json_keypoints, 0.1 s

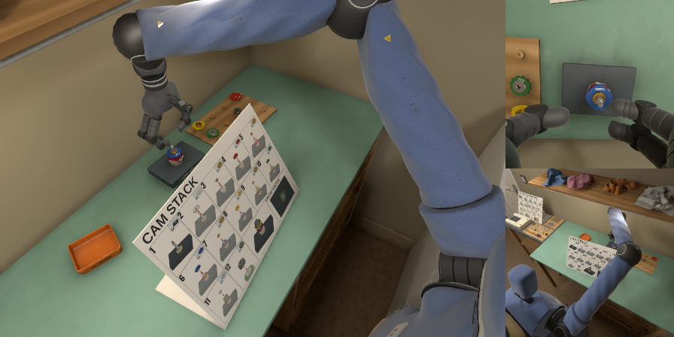R 875 -129 117, 0 -1 -100, -6 100 -1, 47, tips 0 -36 159, 15 34 160, -15 34 160. Base. Camera 245 228 738, 44 -49 -75, -77 -64 -3
{"arm": {"points": [874.5, -128.3, 237.3, 876.5, -162.9, 117.6, 872.7, -95.6, 117.1], "thumb": [0.0, -35.8, 158.7], "index": [15.2, 34.0, 159.6], "middle": [-15.2, 34.2, 159.9]}, "base": [0.0, 0.0, 0.000]}

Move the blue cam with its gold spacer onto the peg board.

{"arm": {"points": [868.4, -115.9, 223.1, 869.8, -149.8, 103.1, 866.0, -82.2, 103.1], "thumb": [0.0, -36.0, 158.7], "index": [15.2, 34.1, 159.5], "middle": [-15.2, 34.0, 160.0]}}
